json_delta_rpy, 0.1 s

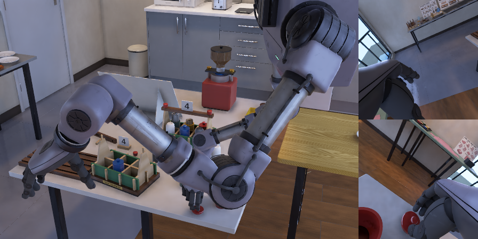R 263 -159 36, 0 0 -100, 37 93 0, 26, tips 15 27 125, 22 67 126, 5 67 125, -11 40 66, -27 38 60. L 572 328 477, -9 -16 -98, -98 16 7, 96, tips 15 12 123, 26 -105 124, 5 -106 125, -16 -106 122, -40 -102 103. Base. Camera 327 1019 966, 0 -90 -44, -100 0 -1

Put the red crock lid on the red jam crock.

{"right": {"position": {"x": -0.3, "y": 0.0, "z": -1.3}, "grip": 0.26}}
